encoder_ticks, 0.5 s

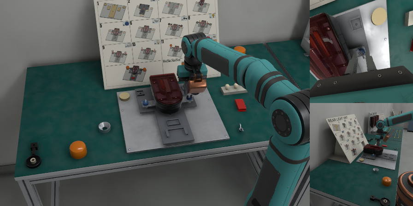R joints -9 -5 113 0 72 -166, 583 87 84, 0 1 -100, -8 -100 -1, 24. Base. Camera -447 483 1035, 71 -17 -68, -23 -97 1
1941,1989,3336,2051,2863,159,24,0,0,2048

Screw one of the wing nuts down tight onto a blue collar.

1940,1992,3344,2051,2855,139,0,0,0,2048
